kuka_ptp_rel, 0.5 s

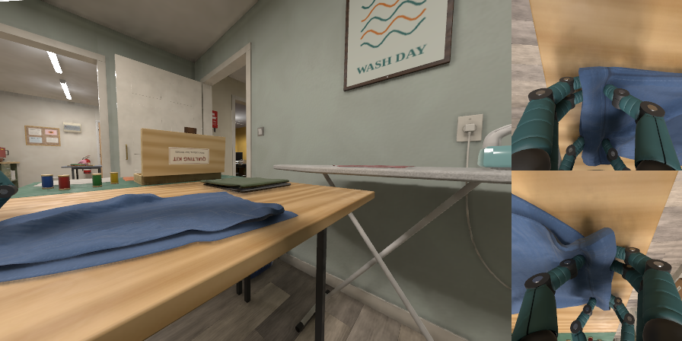R joints 149 3 -98 71 -71 67 158, 416 252 19, 19 9 -98, -45 90 -1, 34, tips 0 -25 145, 12 26 146, -12 26 146. L joints 136 87 -109 103 -73 71 -24, 528 311 18, 4 -5 -100, 45 -89 7, 20, tips 0 18 143, 12 -19 146, -12 -20 146. Torso joints 321. Base. Camera 174 -28 110, 95 -30 -6, -30 -95 0

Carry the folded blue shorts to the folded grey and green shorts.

R: PTP_REL {A1 -0.02, A2 0.35, A3 -0.23, A4 0.38, A5 0.05, A6 0.40, A7 -0.18}
R: GRIP(0.0)
R: SET_thumb({thumb_x 0.0, thumb_y 30.9, thumb_z -12.4})
R: SET_index({index_x 0.0, index_y -22.9, index_z -7.5})
R: SET_middle({middle_x 0.0, middle_y -23.4, middle_z -7.9})
L: PTP_REL {A1 -0.21, A2 -0.08, A3 0.31, A4 0.06, A5 0.33, A6 -0.56, A7 0.33}
L: GRIP(0.0)
L: SET_thumb({thumb_x 0.0, thumb_y -4.5, thumb_z -1.5})
L: SET_index({index_x 0.0, index_y 5.3, index_z -1.5})
L: SET_middle({middle_x 0.0, middle_y 4.3, middle_z -1.4})
